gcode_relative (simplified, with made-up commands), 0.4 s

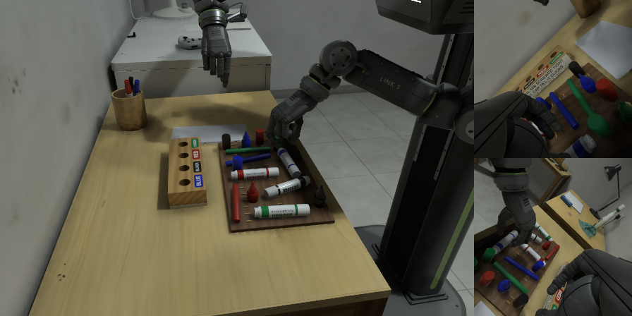R 466 -88 914, 0 0 -100, 0 100 0, 11, tips 13 23 105, 13 56 105, 5 37 63, -8 34 55, -18 33 50. L 350 36 811, 0 3 -100, -100 -7 0, 25, tips 13 -21 105, 20 -58 106, 5 -58 105, -8 -34 55, -18 -33 50. Base. Camera 555 682 1195, -13 -83 -54, -99 16 -1

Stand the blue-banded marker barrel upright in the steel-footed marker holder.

T1 G91 G1 X0.0 Y0.0 Z0.0 A0.0 B0.0 C0.0 S11.3
T2 G91 G1 X0.3 Y0.4 Z-28.4 A0.0 B0.0 C-0.2 S24.9
